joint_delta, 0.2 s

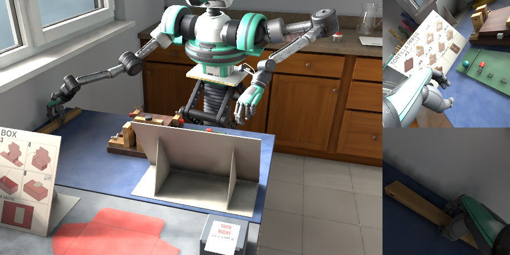R joints 52 27 -12 47 -8 -80 73, 607 -521 773, 0 0 -100, 16 -99 0, 32, tips 15 23 125, 24 70 126, 7 71 125, -10 40 66, -22 39 60. L joints 34 111 -43 136 70 -33 36, 398 328 910, 0 1 -100, -98 21 0, 30, tips 15 -24 124, 24 -69 125, 6 -69 126, -10 -40 66, -22 -39 59. Torso joints 233. Base. Camera 1609 800 1542, -76 -45 -46, -51 86 0

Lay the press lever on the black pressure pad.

R500500500500500500500481t500505500i500493500m500495500r500500500l500500500 L500500500500500500500501t500500500r500500499l500500500 B500500500
